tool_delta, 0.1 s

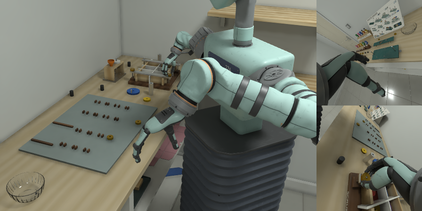R 72 741 1733, 0 100 0, -81 0 -58, 20, tips 13 23 104, 20 55 105, 5 55 105. L 4 466 639, 0 100 0, 91 0 42, 81, tips 13 10 103, 18 -89 104, 3 -90 105. Base. Camera 828, 1 48 88, 100 -2 0

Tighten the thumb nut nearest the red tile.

R500500500500500500484t503528489i498485495m499489495 L500500500 B500500500
